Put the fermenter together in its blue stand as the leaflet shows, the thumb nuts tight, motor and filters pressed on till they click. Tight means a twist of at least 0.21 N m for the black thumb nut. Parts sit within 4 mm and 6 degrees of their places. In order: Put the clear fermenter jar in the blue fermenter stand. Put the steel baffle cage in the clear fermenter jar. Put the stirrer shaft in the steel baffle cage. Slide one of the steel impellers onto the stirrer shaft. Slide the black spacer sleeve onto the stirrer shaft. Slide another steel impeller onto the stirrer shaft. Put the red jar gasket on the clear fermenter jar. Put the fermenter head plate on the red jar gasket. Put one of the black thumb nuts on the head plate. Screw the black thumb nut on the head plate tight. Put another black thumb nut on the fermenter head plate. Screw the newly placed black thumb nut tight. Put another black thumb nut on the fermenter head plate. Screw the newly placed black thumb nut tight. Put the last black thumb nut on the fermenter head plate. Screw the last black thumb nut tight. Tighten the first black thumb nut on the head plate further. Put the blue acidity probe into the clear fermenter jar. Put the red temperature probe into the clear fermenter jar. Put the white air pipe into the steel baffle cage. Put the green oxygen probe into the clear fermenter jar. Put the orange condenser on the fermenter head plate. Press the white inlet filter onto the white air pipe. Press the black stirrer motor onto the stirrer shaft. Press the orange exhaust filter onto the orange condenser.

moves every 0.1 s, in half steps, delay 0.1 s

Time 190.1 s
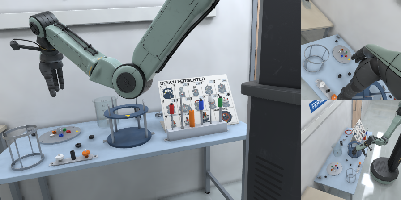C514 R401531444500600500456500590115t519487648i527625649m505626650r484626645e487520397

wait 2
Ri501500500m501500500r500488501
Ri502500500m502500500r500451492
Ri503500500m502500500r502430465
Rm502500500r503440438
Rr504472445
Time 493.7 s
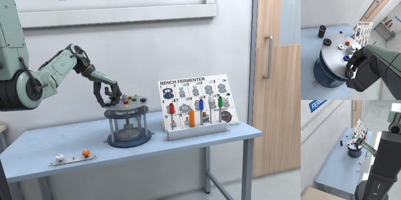C514 R447555474500600500588500547032t513530648i533581650m508582649r486550570e416517372

Rm500503500r501499507
Rt501501500r500500504
Rt501501500
Rr500500501
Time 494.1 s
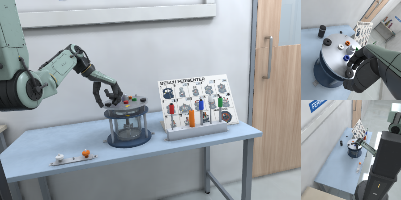C514 R447555474500600500588500547043t519525648i531587650m508588649r487548579e416517372

Rr500500501
hold
R500490500
R500472500
R500450500
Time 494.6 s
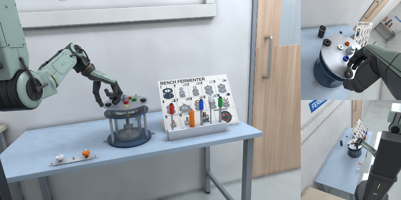C514 R447554474500600500588500547042t519525648i531587649m508587649r487548580e416517372

R500434500
R500432500
R500444500
R500464500
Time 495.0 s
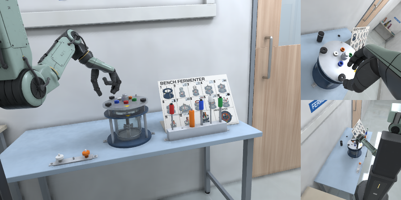C514 R447540474500600500588500547042t519525648i531587649m508587649r487548580e416517376

R500484500
R500496500
hold
hold
B502500500
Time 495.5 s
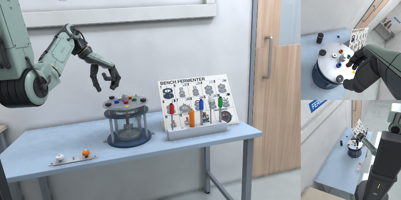C514 R447537474500600500588500547042t519525648i531587649m508587649r487548580e417517378

B508500500
B516500500
B526500500
B535500500
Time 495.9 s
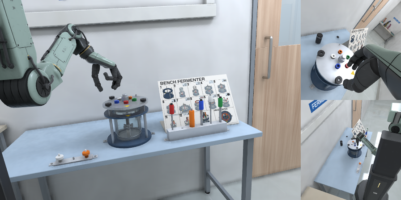C514 R450536474500600500588500547042t519525648i531587649m508587649r487548580e420517379

R506502501 B542500501
B548500501
B553500500
B557500500
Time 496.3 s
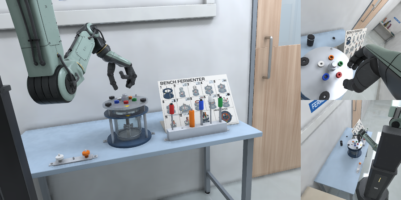C514 R468537478500600500588500547042t519525648i531587649m508587649r487548580e438517383

B559500500
B560500500
B558500500
B556500500
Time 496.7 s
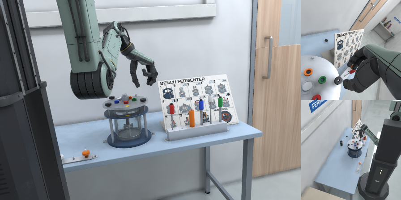C514 R494537483500600500588500547042t519525648i531587649m508587649r487548580e463517388

B552500500
B546500500
B539500500
B532500500
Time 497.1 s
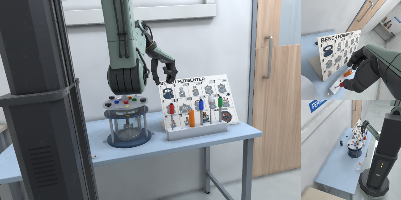C514 R517537488499600500588501547042t519525648i531587649m508587649r487548580e486517392

B523500500
B514500500
hold
B502500503
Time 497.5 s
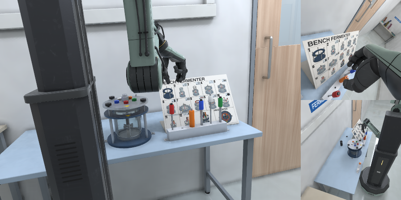C514 R528537490499600500588501547042t519525648i531587649m508587649r487548580e497517395

B502500507
B504500512
B506500517
B508500522
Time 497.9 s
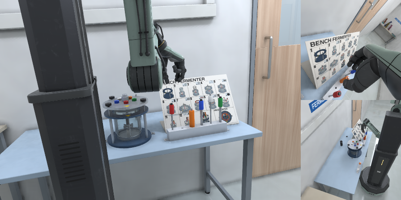C514 R526537491500600500587500549042t519525648i531587649m508587649r487548580e498517395

B509500526
R497500501 B510500530
B512501535
B514501539
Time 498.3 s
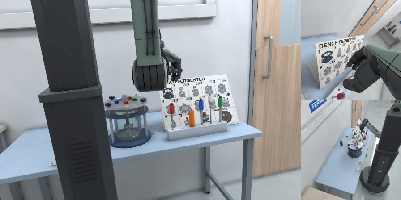C514 R522537495500600500583500555042t519525648i531587649m508587649r487548580e500517398

B516501542
B517501546
B518501550
B519501553
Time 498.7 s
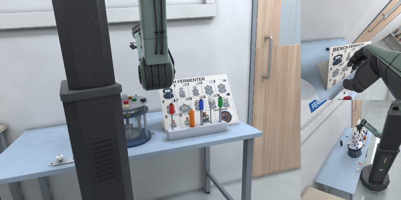C514 R513537502500600500575500566042t519525648i531587649m508587649r487548580e505517403

B520501556
B521501558
B522501561
B522502564
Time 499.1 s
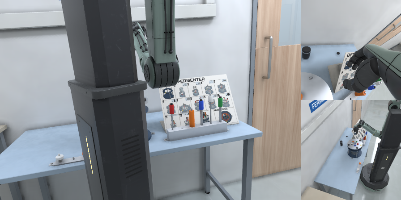C514 R501537509500600500563500578042t519525648i531587649m508587649r487548580e510517410

B523502565
B524502565
B524502566
R500500500 B524502568
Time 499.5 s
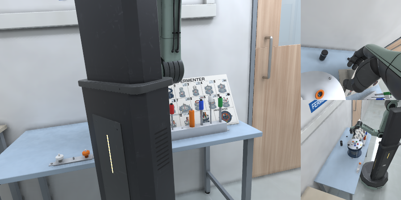C514 R485537514500600500546500589042t519525648i531587649m508587649r487548580e514517419

B525502568
B525502568
B525502568
B525502568
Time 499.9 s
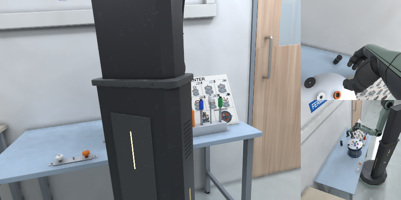C514 R467537516500600500526500597042t519525648i531587649m508587649r487548580e516517429

B524502567
B524502566
B523502565
B522502563
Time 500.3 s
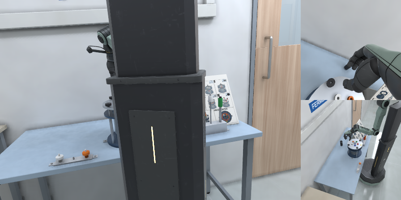C514 R450537515500600500505500600042t519525648i531587649m508587649r487548580e516517440

B522502561
B522502559
B520502556
B519502553
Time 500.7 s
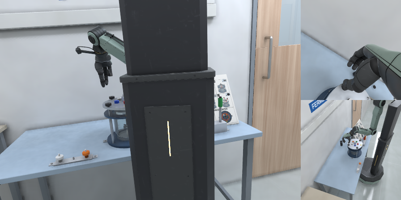C514 R434537510500600500485500599042t519525648i531587649m508587649r487548580e514517450

B518502550
B516501546
B515501543
B514501540
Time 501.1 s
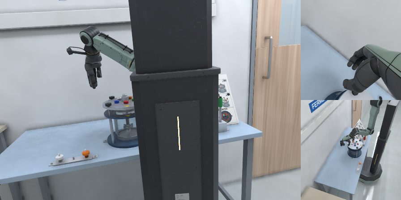C514 R423537504500600500470500595042t519525648i531587649m508587649r487548580e511517457

B513501537
B511501532
R500500500 B510501528
B508501524
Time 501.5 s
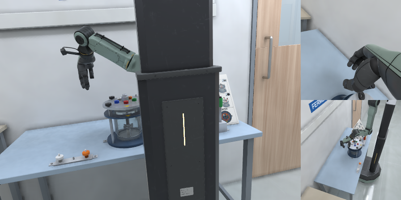C514 R415537499500600500459500591042t519525648i531587649m508587649r487548580e508517462

B506501519
R502500501 B504501515
B503501511
hold
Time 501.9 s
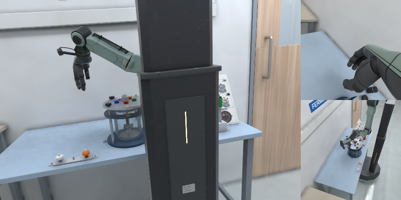C514 R412537496500600500454500589042t519525648i531587649m508587649r487548580e507517464

hold
hold
R509506521500496500500i500501500 B500500500
R518512545500492500500t500501500
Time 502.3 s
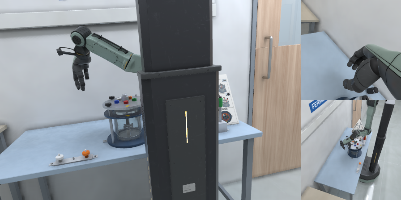C514 R411537495500600500453500588042t519525648i531587649m508587649r487548580e507517464

R531518566500488500500t501507499i500498500m500498500r500500499
R540522580500484500500t501500500i500501500m500501500r500501500
R545526579502480501500t500506500i500497500m500497500r500500499
R548524573502478501500t500498501i500500501m500499501r500500501
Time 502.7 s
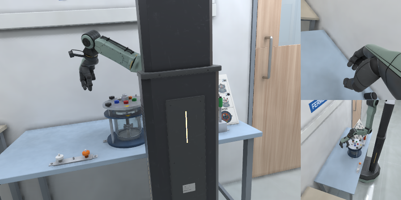C514 R417541509501600499445501584038t520529648i531586649m508586649r487548579e513517464

R552524566502478501500t500502500i500499500m500499500r500499500
R556524559502478501500t500497500r500500501
R556524555502478501500
R559524550502476501500
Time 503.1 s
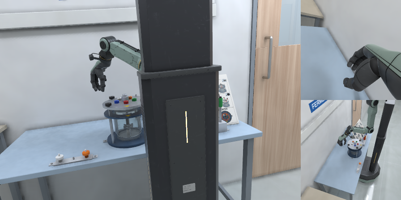C514 R428546524500600499431501573037t520529648i531586650m508586650r487548580e519517460

R562524545503476499500
R564524541503476499500
R564524541501474498500
R566524542501472498500
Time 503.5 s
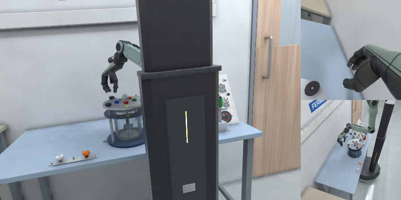C514 R442551534500600500419500558039t520527648i531586650m508586649r487548580e520517455

R569526544500472500500
R572528543501472498500
R576528545501470498500
R581528548501466498500
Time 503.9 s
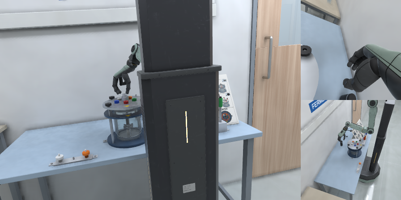C514 R457557544499600500408499539039t520527648i531586650m508586649r487548580e515517457

R586530551499466497500
R588534552499468497500
R589536550499470497500
R590536544499472497500
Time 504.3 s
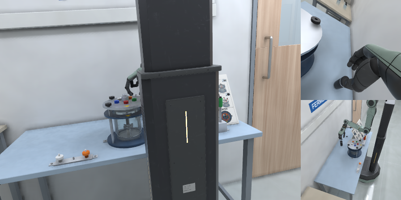C514 R476564555499600500401499515039t520527648i531586650m508586649r487548580e513517471

R591538538500476496500
R592542532500482496500
R593546527499488497500
R593548523499494497500
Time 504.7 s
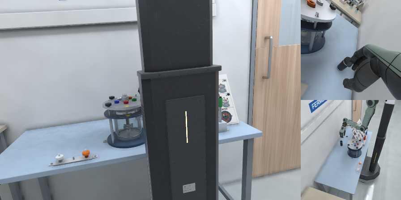C514 R496573564499600500400499497039t520527648i531586650m508586649r487548580e516515485

R592550520500498496500
R592550516500498496500
R592548513
R587546513
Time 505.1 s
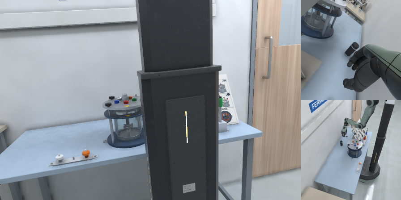C514 R517584569499600500400499493039t520527648i531586650m508586649r487548580e523512495

R575542513
R557532509
R536520505
R517508503
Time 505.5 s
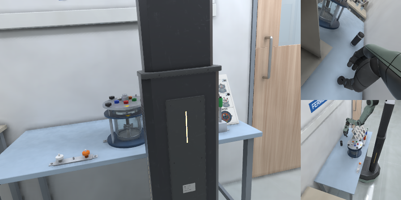C514 R534593571499600500400499493039t520527648i531586650m508586649r487548580e532507505

hold
hold
hold
R497516501
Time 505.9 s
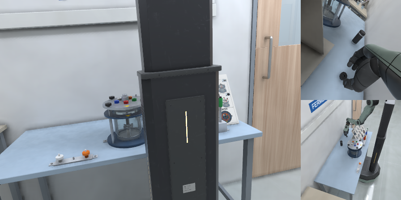C514 R536594572500600500400500493039t520527648i531586650m508586649r487548580e533506506

R496532500
R497538498
R498540499
R500534500
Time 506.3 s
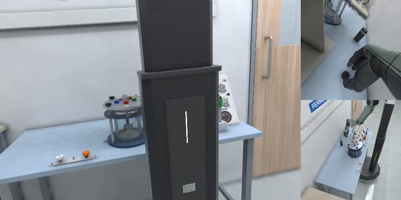C514 R535600572500600500400500493039t520527648i531586650m508586649r487548580e534505509

R501524503
R500512500
hold
hold
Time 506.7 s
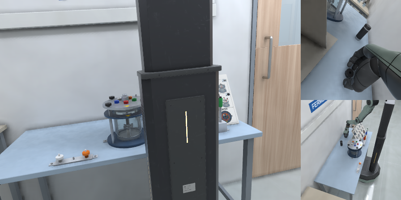C514 R535606572500600500400500493039t520527648i531586650m508586649r487548580e536502514

hold
Rt500501500m500499500
Rt500504500i500496500m500496500
hold
Rt500504500m500496500
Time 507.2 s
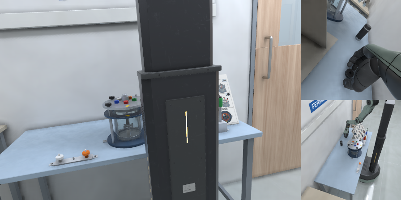C514 R535606572500600500400500493037t520528648i531585650m508584649r487548580e535502513

Rt500504500i500496500m500496500
Rm500496500
Rt500503500i500496500m500496500
R500502500t500504500i500496500m500496500
